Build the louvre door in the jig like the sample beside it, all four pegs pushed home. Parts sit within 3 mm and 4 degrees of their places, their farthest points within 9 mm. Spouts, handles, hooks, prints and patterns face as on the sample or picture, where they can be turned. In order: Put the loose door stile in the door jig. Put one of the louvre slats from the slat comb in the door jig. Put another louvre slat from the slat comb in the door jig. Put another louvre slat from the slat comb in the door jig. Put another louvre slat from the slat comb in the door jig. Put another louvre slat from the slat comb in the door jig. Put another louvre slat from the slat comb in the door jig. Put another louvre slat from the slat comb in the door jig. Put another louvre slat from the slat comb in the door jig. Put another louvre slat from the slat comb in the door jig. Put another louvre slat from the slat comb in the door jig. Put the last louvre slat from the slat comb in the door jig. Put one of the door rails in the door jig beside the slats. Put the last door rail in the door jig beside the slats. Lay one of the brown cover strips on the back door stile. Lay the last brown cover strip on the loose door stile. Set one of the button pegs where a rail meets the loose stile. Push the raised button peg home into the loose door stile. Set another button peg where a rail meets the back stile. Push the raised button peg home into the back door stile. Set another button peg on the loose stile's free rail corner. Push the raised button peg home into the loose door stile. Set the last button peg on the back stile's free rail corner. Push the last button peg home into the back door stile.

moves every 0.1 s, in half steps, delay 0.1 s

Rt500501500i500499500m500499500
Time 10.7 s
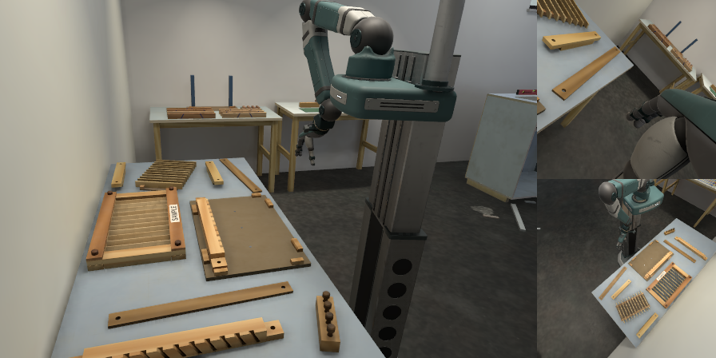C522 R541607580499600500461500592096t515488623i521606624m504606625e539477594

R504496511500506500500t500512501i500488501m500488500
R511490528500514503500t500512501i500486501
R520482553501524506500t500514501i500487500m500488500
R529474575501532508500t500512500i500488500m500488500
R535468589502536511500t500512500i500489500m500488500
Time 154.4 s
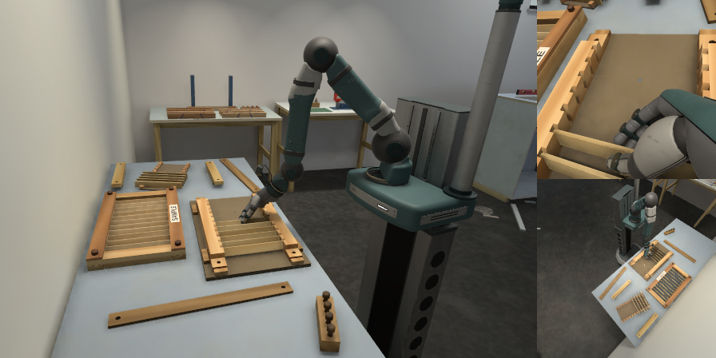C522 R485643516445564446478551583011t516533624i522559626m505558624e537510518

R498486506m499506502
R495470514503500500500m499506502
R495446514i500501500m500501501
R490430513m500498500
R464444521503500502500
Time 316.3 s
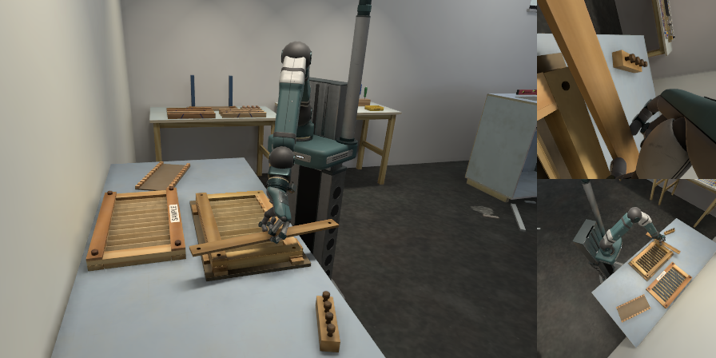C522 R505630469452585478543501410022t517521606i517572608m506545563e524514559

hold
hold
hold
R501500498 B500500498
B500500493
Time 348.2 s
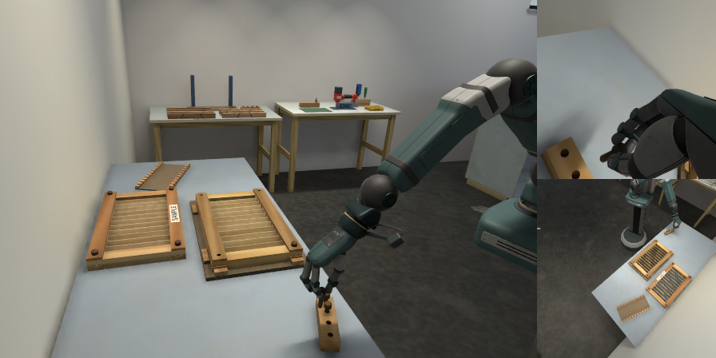C522 R529622407500600500405500469009t515533624i524557625m506558625e622520441

R390500517500508500500
R395500516500506503500t501514495i498493497m500493497
R406500514500506503500t501516494i498492497m500492496
R430500512t501517494
R457500507
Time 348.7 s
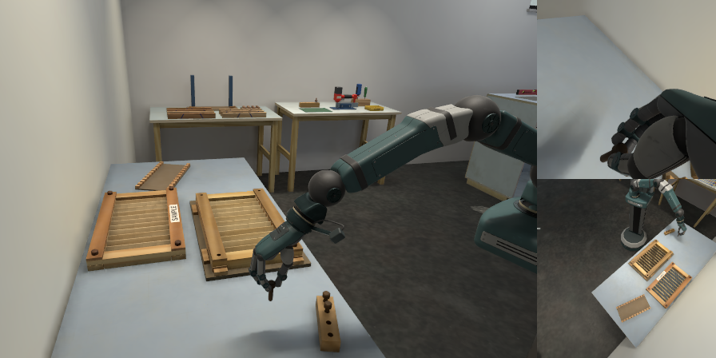C522 R503622410501600500403501475009t515534624i524557625m506558625e609541442

R479498504t501514495i498493497m500493497
Rt500511497i498494498m500494498
hold
Ri499494498
B501500500
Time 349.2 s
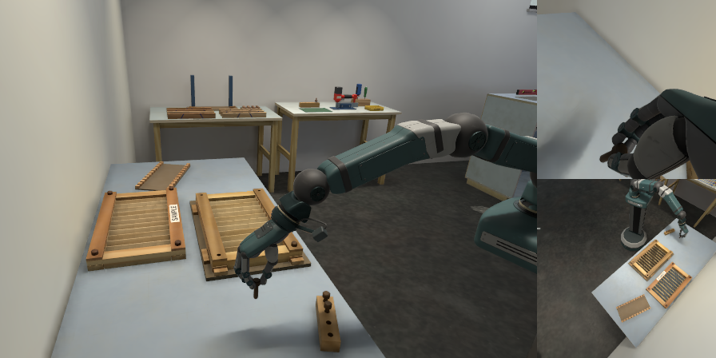C522 R499622411500600500403500475010t515533624i524557625m506558625e608545442

R500500500 B508500499
B522500497
B538500494
B550500491
B558499490
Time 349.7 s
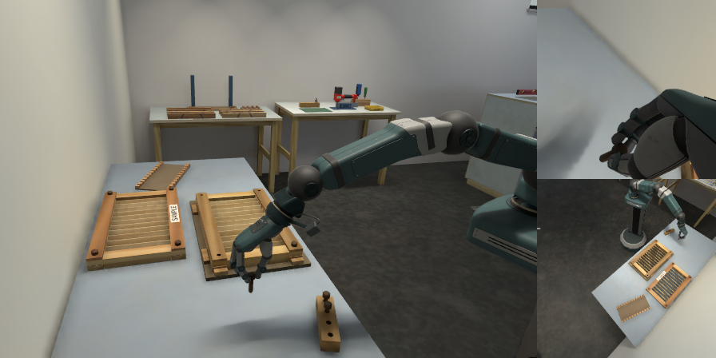C522 R491622425500600500403500477010t515533624i524557625m506558625e600545454

B562499489
B560499491
B554500493
B542500494
B528500495
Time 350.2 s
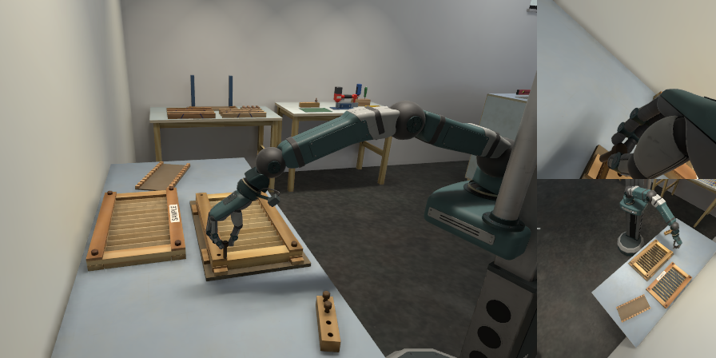C522 R475622453500600500402500480010t515533624i524557625m506558625e585545481

B512500496
hold
hold
hold
hold
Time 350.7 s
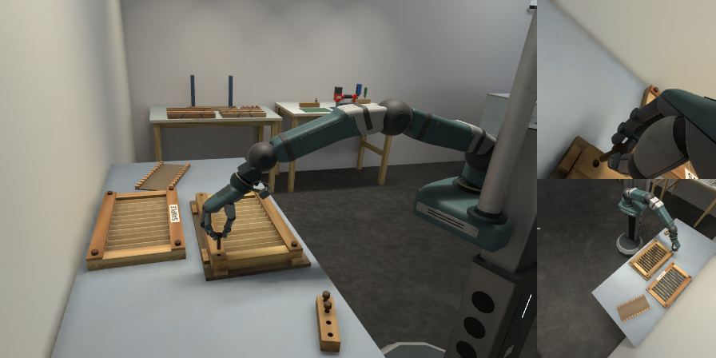C522 R473622458500600500402500480010t515533624i524557625m506558625e583545484

hold
hold
R500512500502496501500
R500524500504494501500
R501526498504494501500
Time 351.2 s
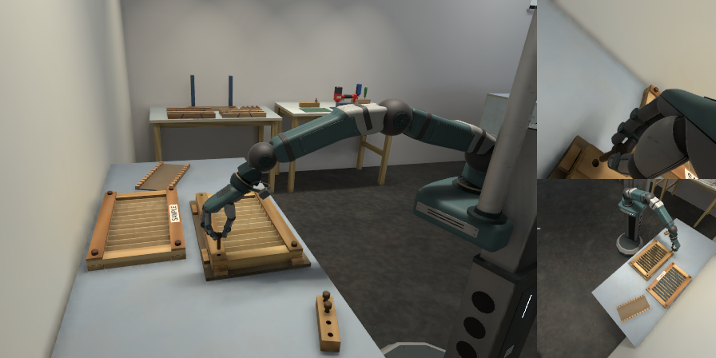C522 R472624458500600502402500478010t515533624i524557625m506558625e583546484

R501520498503496502500
R503516500
R502514501
hold
R500504500
